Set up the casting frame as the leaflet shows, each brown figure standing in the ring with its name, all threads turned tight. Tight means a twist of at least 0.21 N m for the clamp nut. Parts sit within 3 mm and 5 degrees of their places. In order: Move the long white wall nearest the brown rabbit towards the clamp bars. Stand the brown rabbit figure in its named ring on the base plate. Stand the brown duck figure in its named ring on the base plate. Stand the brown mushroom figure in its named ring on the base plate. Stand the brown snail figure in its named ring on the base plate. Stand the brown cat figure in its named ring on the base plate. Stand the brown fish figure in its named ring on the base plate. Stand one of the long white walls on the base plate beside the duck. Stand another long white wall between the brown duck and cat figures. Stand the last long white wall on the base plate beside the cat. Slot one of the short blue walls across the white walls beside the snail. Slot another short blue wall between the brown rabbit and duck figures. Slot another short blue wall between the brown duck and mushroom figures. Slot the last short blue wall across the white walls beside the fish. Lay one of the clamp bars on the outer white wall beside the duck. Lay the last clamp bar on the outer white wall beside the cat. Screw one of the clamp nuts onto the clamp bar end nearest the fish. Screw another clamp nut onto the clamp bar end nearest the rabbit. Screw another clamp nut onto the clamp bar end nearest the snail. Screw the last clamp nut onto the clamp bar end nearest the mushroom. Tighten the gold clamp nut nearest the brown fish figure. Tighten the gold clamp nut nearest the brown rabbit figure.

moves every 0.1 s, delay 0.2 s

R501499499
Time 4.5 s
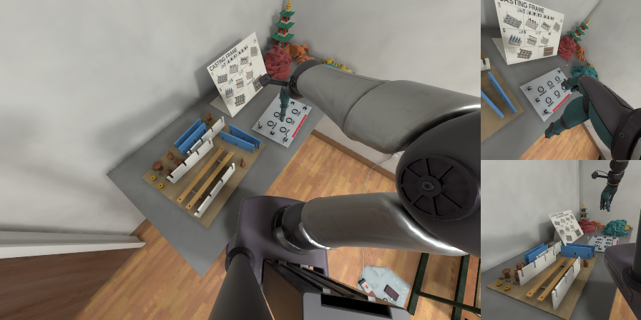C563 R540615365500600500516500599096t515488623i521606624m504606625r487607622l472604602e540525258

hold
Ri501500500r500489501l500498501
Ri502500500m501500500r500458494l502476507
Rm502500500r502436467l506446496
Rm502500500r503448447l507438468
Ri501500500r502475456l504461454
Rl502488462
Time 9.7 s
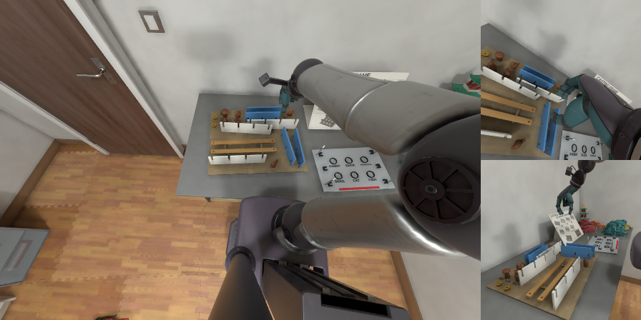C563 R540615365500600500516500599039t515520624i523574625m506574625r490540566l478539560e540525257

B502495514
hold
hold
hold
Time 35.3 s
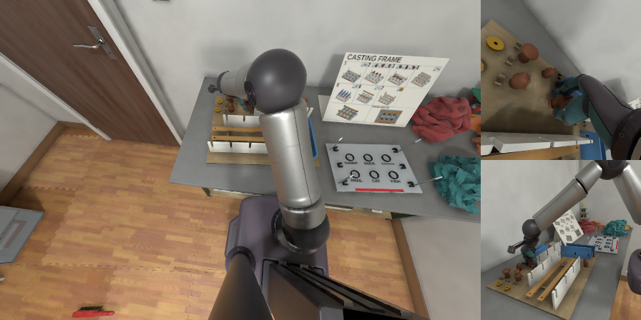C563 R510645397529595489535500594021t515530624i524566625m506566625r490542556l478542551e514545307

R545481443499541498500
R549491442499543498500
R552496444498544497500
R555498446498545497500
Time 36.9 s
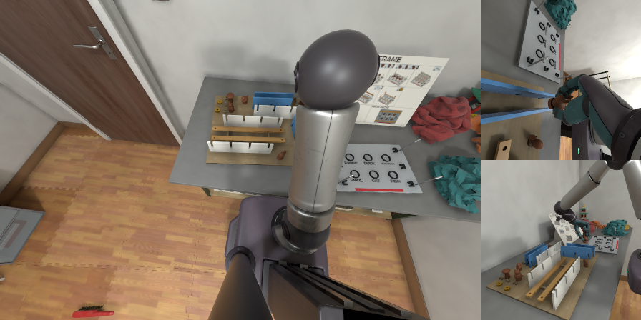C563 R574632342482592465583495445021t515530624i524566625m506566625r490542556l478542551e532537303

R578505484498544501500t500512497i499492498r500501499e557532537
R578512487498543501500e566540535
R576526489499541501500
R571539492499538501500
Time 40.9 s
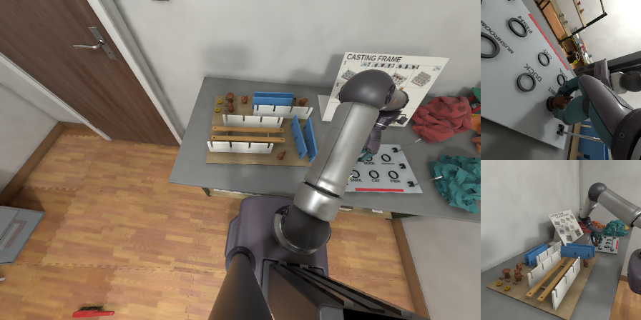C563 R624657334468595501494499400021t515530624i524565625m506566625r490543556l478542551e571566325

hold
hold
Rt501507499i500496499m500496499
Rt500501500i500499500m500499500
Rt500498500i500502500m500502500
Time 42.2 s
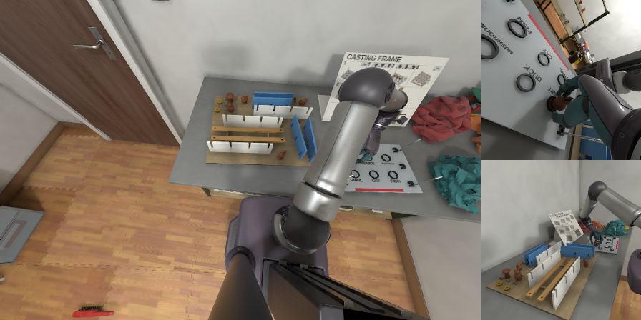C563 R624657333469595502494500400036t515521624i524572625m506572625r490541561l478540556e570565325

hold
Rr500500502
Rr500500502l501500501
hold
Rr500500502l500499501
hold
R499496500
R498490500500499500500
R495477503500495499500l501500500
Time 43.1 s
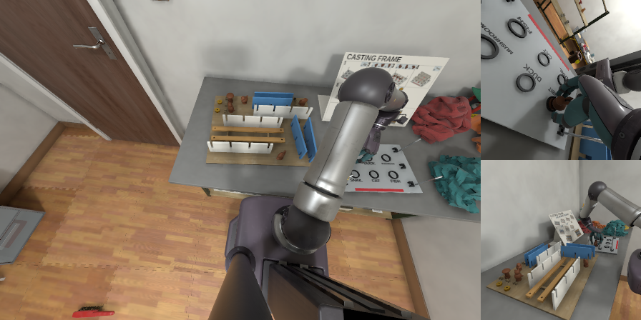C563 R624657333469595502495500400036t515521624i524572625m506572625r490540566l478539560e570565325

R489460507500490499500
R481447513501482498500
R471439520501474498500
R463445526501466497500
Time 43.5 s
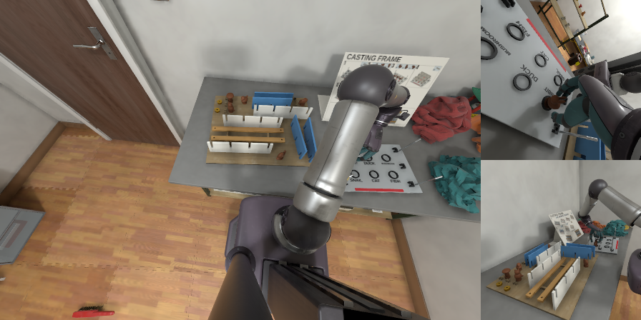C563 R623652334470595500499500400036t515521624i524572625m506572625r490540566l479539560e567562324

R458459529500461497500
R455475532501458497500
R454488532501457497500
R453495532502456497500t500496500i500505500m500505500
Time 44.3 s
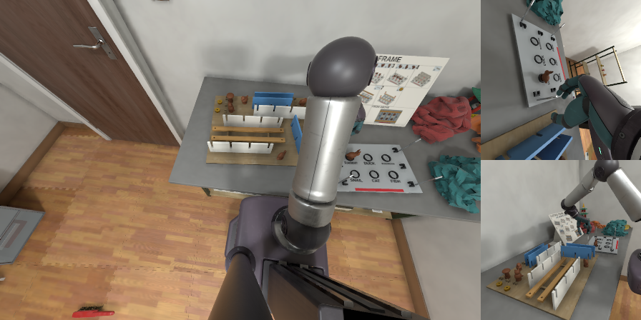C563 R600632352483597483571500429042t514519624i524576625m506576625r490540566l479539560e539544313

R454499531503457498500
R453499531503456499500e487486476
R454499531504456500500
R454499531504456500500
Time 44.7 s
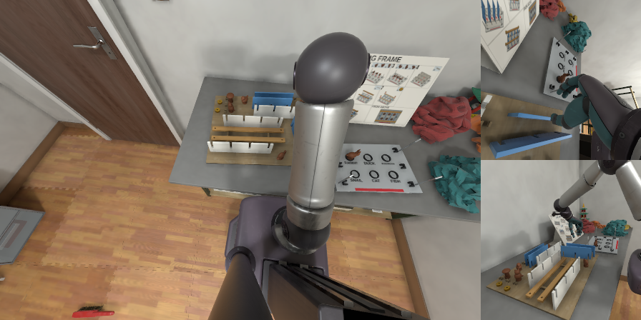C563 R586632362494598480595500470045t514517624i524577625m506577625r490540566l479539560e531539306

R454499530504456500500
R454499530504456501500
R455500530503457501500
R455499530503457502500
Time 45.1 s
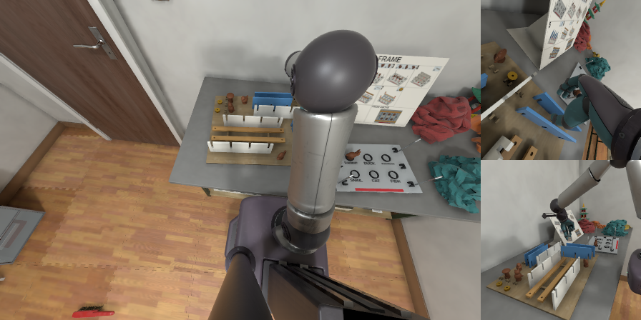C563 R572632373503598483598500517045t514517624i524577625m506577625r490540566l479539560e528536299

R455500530503457502500
R455499530503456503500
R456499529503456503500
R456499530503456503500
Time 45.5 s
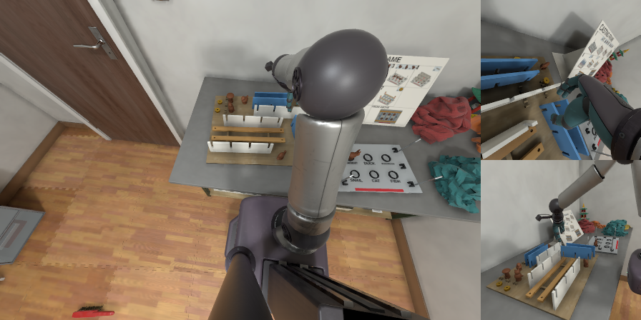C563 R560632382508599488583500556045t514517624i524577625m506577625r490540566l479539560e528533295

R457498530503457503500
R457498530502457504500
R458499530501457504500
R458499531501457504500
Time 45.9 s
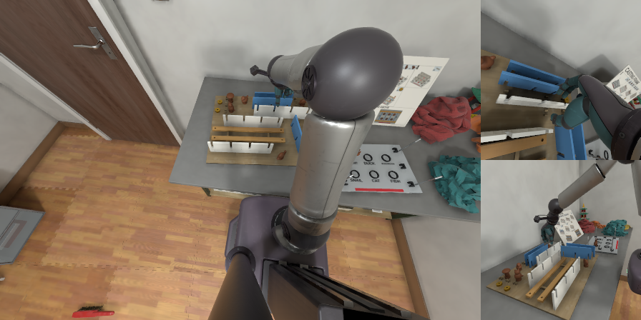C563 R544632394510599495542500591045t514517624i524577625m506577625r490540566l479539560e532533294

R458499532501456504500
R458498532500456505500
R458498532500456505500
R459502532499457505500
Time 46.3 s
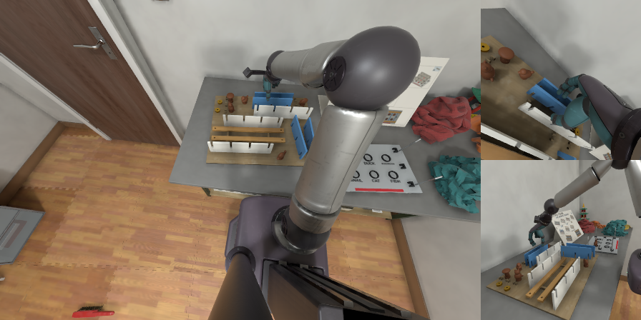C563 R529632404508600499496501600045t514517624i524577625m506577625r490540566l479539560e542536301

R460510531499458505500
R464521529499461505500
R470533525499467504500
R477536518499475503500e516558541
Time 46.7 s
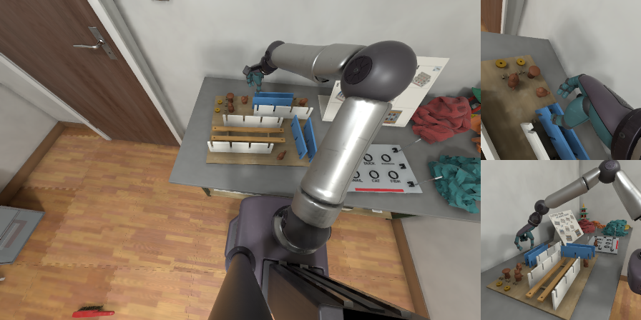C563 R515633414505600501451501587045t514517624i524577625m506577625r490540566l479539560e558548314

R485530511499484502500e509544529
R492520505500491502500e505528518
hold
hold
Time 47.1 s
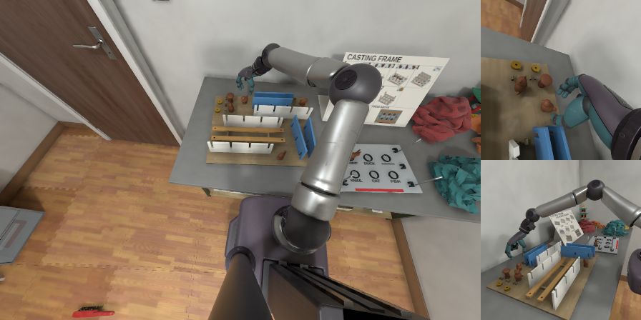C564 R507643421501600500426501567045t514517624i524577625m506577625r490540566l479539560e564565327

hold
R501500499500500500500
hold
hold
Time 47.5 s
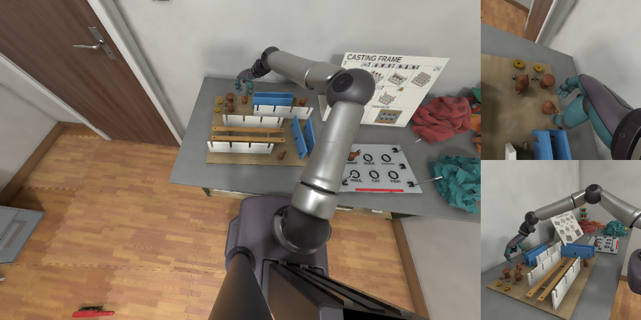C563 R506646422500600500424500565045t514517624i524577625m506577625r490540566l479539560e565568329

R500499499
hold
R501502499
R501505499
R502513499
R502519499499500501500
R501525499
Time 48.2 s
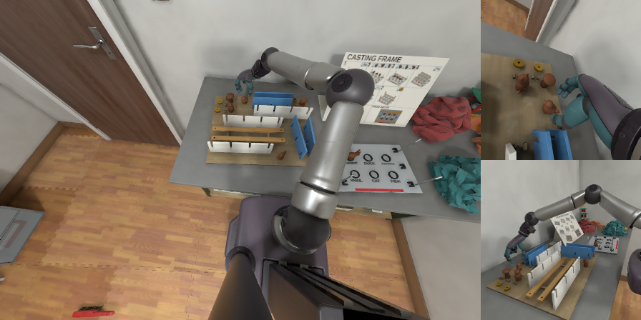C563 R506647422500600500424500565045t514517624i524577625m506577625r490540566l479539560e565569330

R501527499
R501523498
R501516498
hold
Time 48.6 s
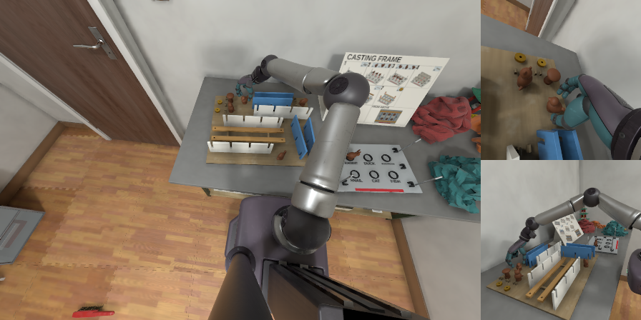C563 R506654422500600499424500565045t514517624i524577625m506577625r490540566l479539560e565572331

R501503499
hold
Rt501506500i500496500m500495500
hold
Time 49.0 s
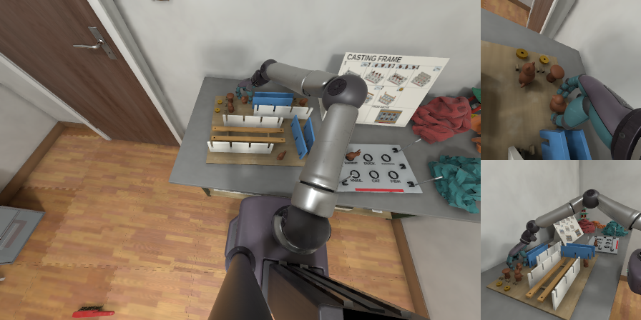C563 R506658421500600499424500565045t514517624i524577625m506577625r490540566l479539560e566574332

Rt500506500i500496500m500495500
Rt500505500i500496500m500495500
Rt500504500i500496500m500495500
Rt500504500i500496500m500495500
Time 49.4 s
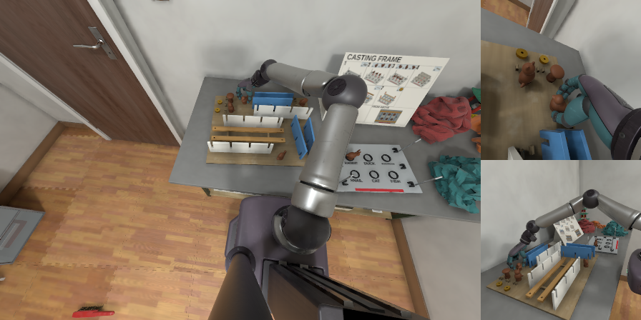C563 R506658422500600499424500565034t515523624i524573625m506572625r490540566l479539560e566574332

Rt500504500i500496500m500495500
Rt500499500i500496501m500501500
Ri500496500
Rt500505499i500500499m500497499
Rt501512498i499499499m500494499r500500498l500500498
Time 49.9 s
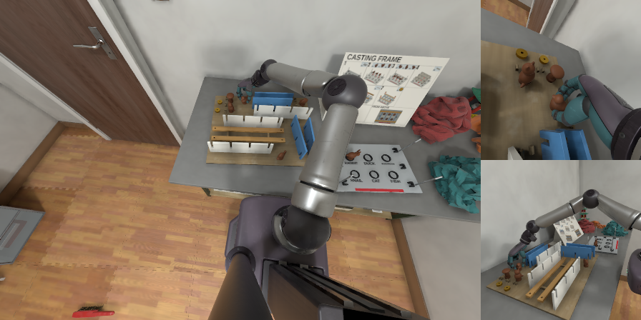C563 R506658422500600499424500565028t515525625i524568625m506568626r490540566l479539560e566574332

Rr500500497
Rt501511497i499496499m500494498l501500497
Ri500495499r500500497
Rr500500497l501501497
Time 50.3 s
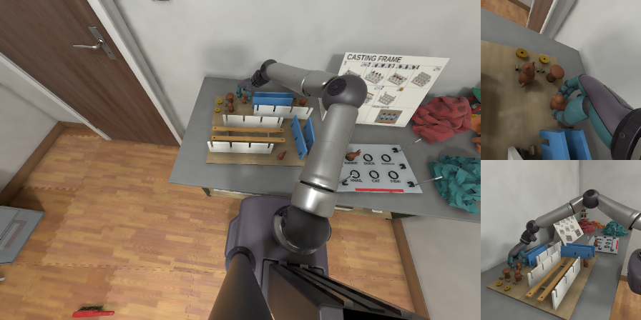C563 R506658422500600499424500565026t515527625i523568625m506568626r490540565l479539558e566574332

hold
Rr500500497l500500498
Rl500500498
Rr499500497l500500498
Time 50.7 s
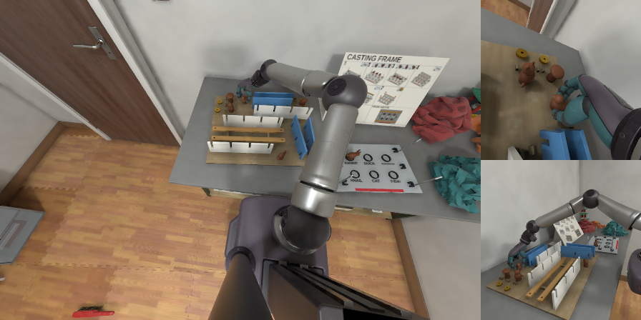C563 R506658422500600499424500565026t515527624i524567625m506568626r491540561l479540555e566574332

hold
Rr500501498l500501498
hold
hold
Rr499501499l500501499
hold
R501499499
Rr500502499
R502499499
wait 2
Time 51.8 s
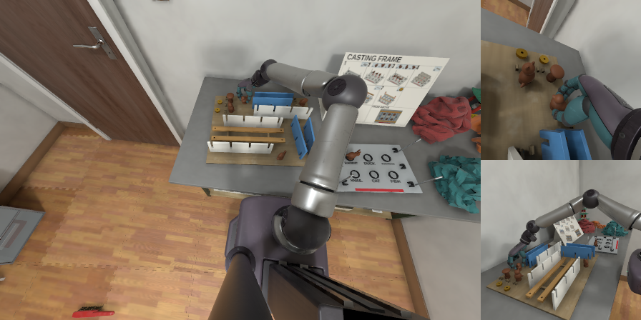C563 R506658422500600499424500565026t515527624i524567625m506568626r490543556l478542551e566574332

hold
R500493498
R501485498
R502468497500501500500
R506454496501504500500
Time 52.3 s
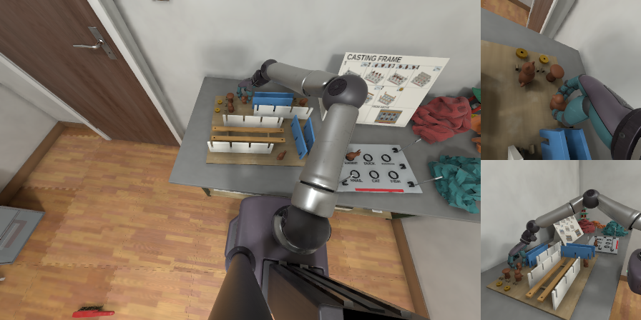C564 R506658421500600499424500565026t515527624i524567625m506568626r490543556l478542551e566574332

R513442491501510500500
R522439486501518500500
R532448478501527500500
R541462473501534499500t500511498m500493498
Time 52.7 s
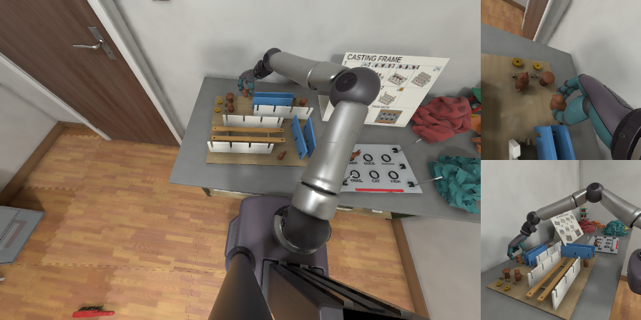C564 R509644420500600500428500569026t515527624i524567625m506568626r490543556l478542551e566567328

R547478469501539499500t500512497i499495499m500492497
R550489468501541499500t501514497i499494499
R552495468502542499500m499491497
R553497467502543499500t501515496
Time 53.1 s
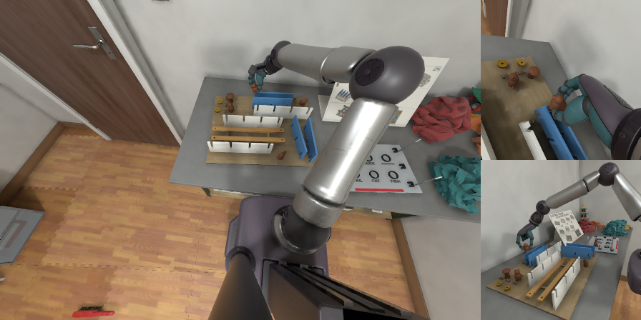C563 R521632412501600501457499590025t515527624i524567625m507568625r490543556l478542551e562548313

R553497467502543499500
R553497467502543499500
R553497467501543499500
R552497468501544498500
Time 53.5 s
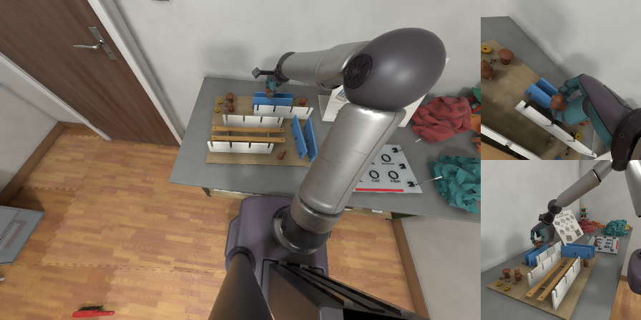C563 R537632402502600502502498600025t515527624i524567625m506567625r490543556l478542551e548535299

R552497468501544498500e467495486
R552498468501544497500e474498491
R553498468500543497500e480500496
R553499468500543497500e484503501
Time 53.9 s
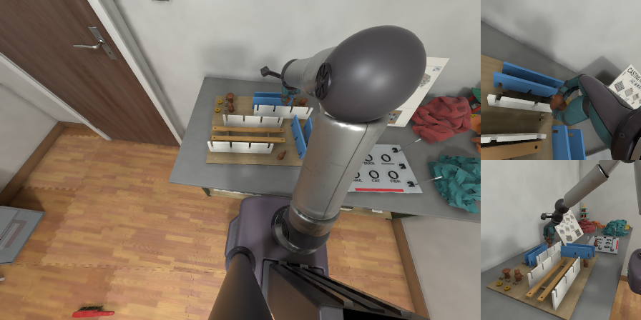C563 R553632392504600502547497588025t515527624i524567625m506567625r490543556l478542551e535532292

R552500468499543497500
R552500468499543497500
R552499468498544497500
R552499468498544497500
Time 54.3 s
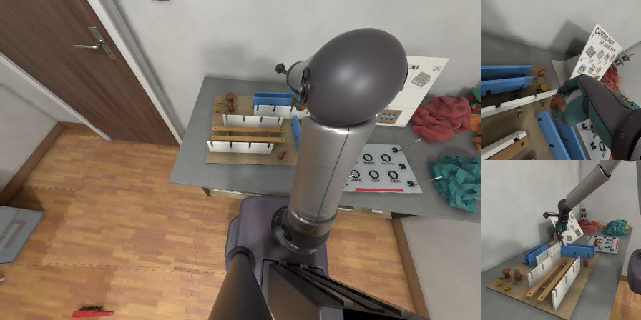C563 R569632382506600500582495557025t515527624i524567625m506567625r490543556l478542551e530532291

R552499468498543498500
R553500468498543498500
R552500468498543499500
R552500467498543499500
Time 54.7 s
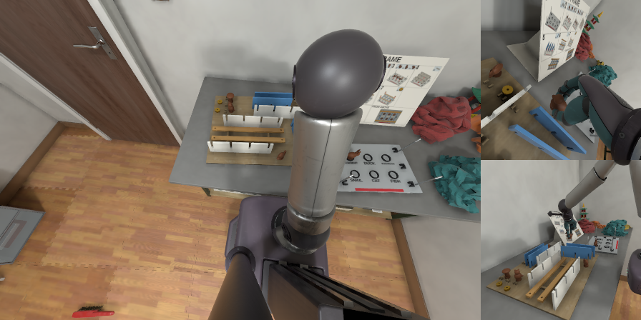C563 R586631371507600495599494513025t515527624i524567625m506567625r490543556l478542551e528534296

R552499467498543499500
R553499467498543499500
R553499468498543499500
R553500468498543500500
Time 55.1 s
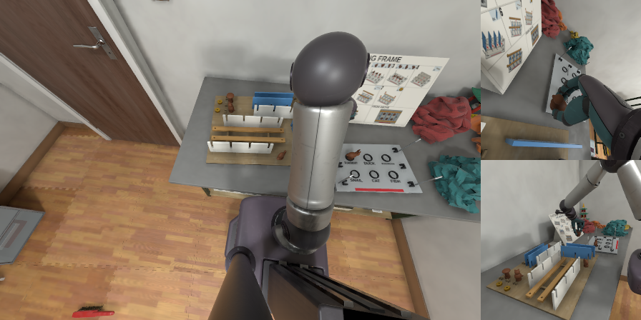C563 R602631361504599491594493467025t515527624i524567625m506567625r490543556l478542551e530539305

R553500468498543500500
R553501467498543500500
R553506467498543500500
R552514467499542501500
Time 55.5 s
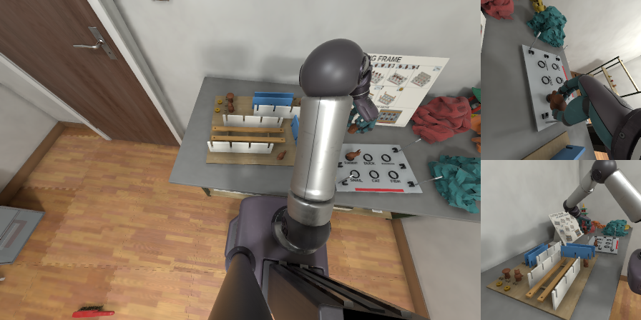C563 R618631351499599488568491428025t515527624i524567625m506567625r490543556l478542551e538546316

R552528467499542501500
R550540468499540501500
R544548472499535501500
R536548477499529501500
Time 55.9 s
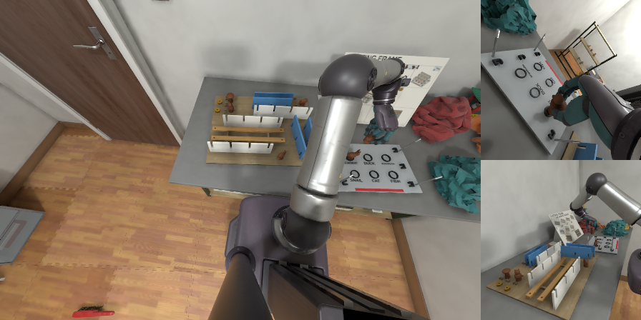C563 R634637341493599488529490405025t515527624i524567625m506567625r490543556l478542551e555558325

R524538483500520501500
R514526489500512500500
R506514494500506500500
hold
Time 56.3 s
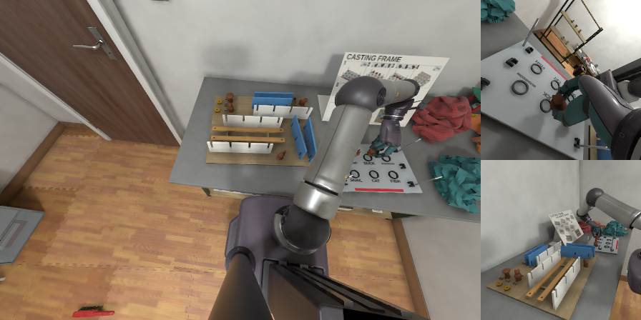C563 R644651334488599490499489401025t515527624i524567625m506567625r490543556l478542551e572572328

Rt500514496i499494498
hold
hold
hold
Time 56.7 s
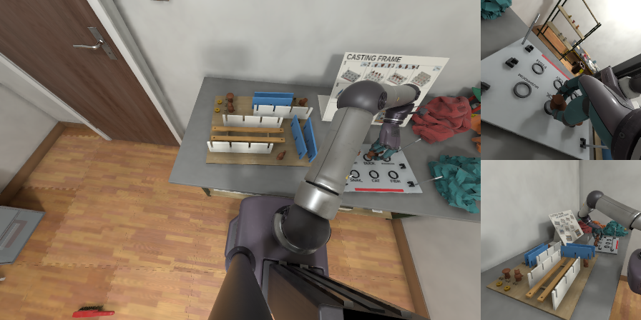C563 R645653333488599490495489401025t515527624i524567625m506567625r490543556l478542551e576575329

hold
hold
R499499500
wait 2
R500503500
R501506500
R501507499
R501507499
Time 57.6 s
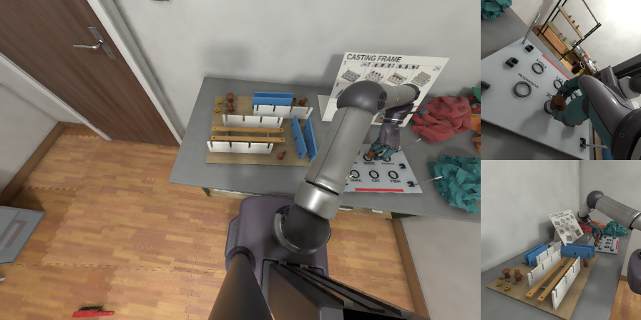C563 R645653333488599490495489401025t515527624i523566625m506567625r490543556l478542551e576576329

R500505500501501499500
R501503500
R500501500503500498500
R500500499504500496500
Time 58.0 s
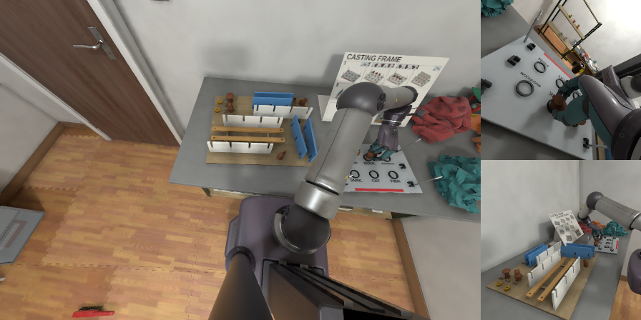C563 R646656333488599490495489401025t515527624i523566625m506567625r490543556l478542551e576577329

R498500499505500494500
R497500498506500493500
R496500497506500493500e487482496
R496500497506500493500
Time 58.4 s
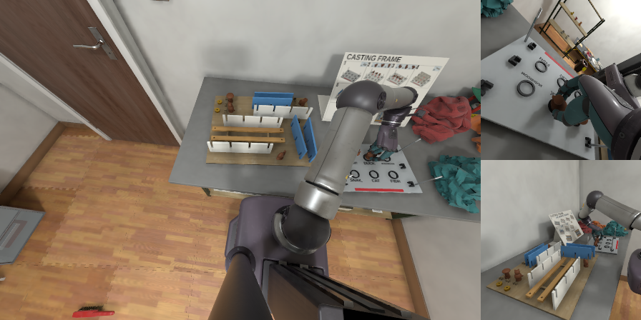C563 R646656333492599493494493400025t514527624i523567625m506567625r490543556l478542551e575575329

R497500497505500495500
R498500498
hold
hold
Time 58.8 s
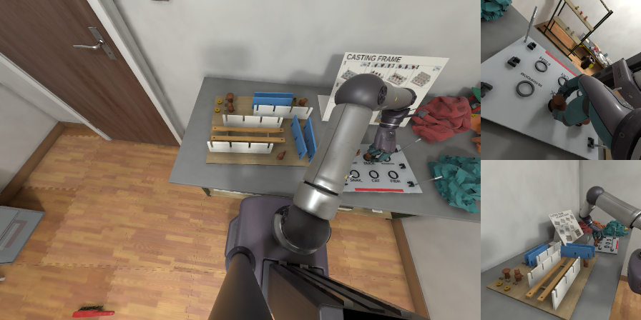C563 R645657333499600499494499400025t514527624i523567625m506567625r490543556l478542551e571570328

Rt502514497
hold
Rt502511498i500496499m500493498
Rt500504499i500499500m500498499
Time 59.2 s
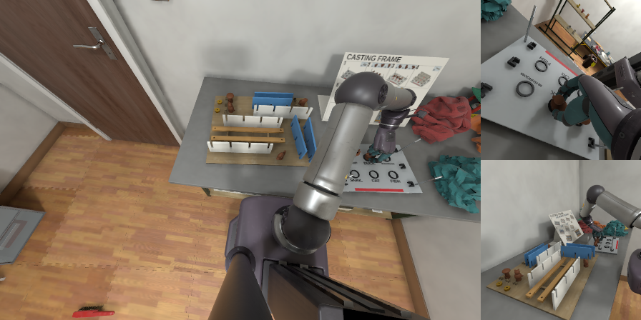C563 R645657333500600501494501400025t514527624i523567625m506567625r490543556l478542551e570569328

Rt499499500i500501500m500501500
Rt499497500i500503500m500503500
Rt500495500i500505500m500505500
Rt500493499i500507500m500506499r500498503l500499504
